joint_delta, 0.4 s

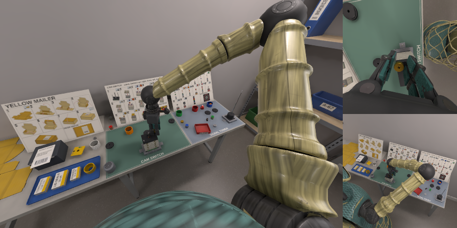R joints 132 34 46 127 -69 -58 7, 565 -100 133, -1 1 -100, -92 40 1, 31. Torso joints 542. Base. Camera 129 -31 638, 70 -27 -66, -36 -93 0

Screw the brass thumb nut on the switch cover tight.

R453530555490469450024500 B500500500
